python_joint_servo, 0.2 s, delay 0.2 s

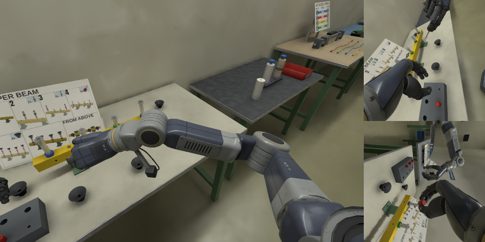R joints 20 71 -74 96 76 -41 -66, 498 140 241, 69 44 -58, -47 88 10, 10, tips 15 34 124, 23 59 125, 6 59 125, -10 43 56, -22 42 51. L joints 84 73 -66 95 99 -84 -32, 433 357 202, -2 -9 -100, -76 65 -4, 28, tips 15 -25 124, 23 -68 126, 6 -68 125, -10 -40 66, -22 -40 59. Torso joints 573. Base. Head -17 39. Camera 115 -23 625, 74 -23 -63, -29 -96 0
right.servo_j([0.345, 1.242, -1.295, 1.670, 1.322, -0.709, -1.152])
right.gripper.move(0.010)
right.move_thumb(0.015, 0.034, 0.124)
right.move_index(0.023, 0.059, 0.125)
right.move_middle(0.006, 0.059, 0.125)
right.move_ring(-0.010, 0.043, 0.056)
right.move_little(-0.022, 0.042, 0.051)
left.servo_j([1.473, 1.269, -1.161, 1.658, 1.736, -1.458, -0.556])
left.gripper.move(0.028)
left.move_thumb(0.015, -0.025, 0.124)
left.move_index(0.023, -0.068, 0.126)
left.move_middle(0.006, -0.068, 0.125)
left.move_ring(-0.010, -0.040, 0.066)
left.move_little(-0.022, -0.040, 0.059)
torso.move(0.573)
base.move(0.000, 0.000, 0.000)
head.move(-0.295, 0.682)

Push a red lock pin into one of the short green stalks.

right.servo_j([0.345, 1.242, -1.295, 1.668, 1.323, -0.709, -1.153])
right.gripper.move(0.000)
right.move_thumb(0.017, 0.048, 0.119)
right.move_index(0.022, 0.051, 0.122)
right.move_middle(0.006, 0.052, 0.122)
right.move_little(-0.021, 0.042, 0.051)
left.servo_j([1.551, 1.269, -1.185, 1.714, 1.676, -1.452, -0.589])
left.gripper.move(0.029)
left.move_ring(-0.010, -0.040, 0.065)
head.move(-0.293, 0.682)
